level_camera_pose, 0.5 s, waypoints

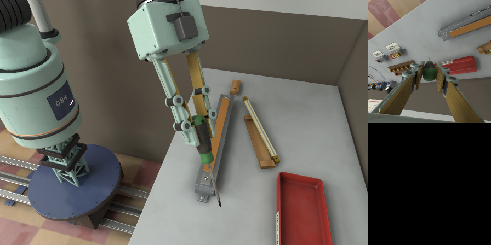R 27 360 363, 28 81 -51, 78 12 62, 32. Camera 600, 0 68 73, 100 1 0
R507590341528581449578512562032

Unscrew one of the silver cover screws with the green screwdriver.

R508588347520588458589465470000
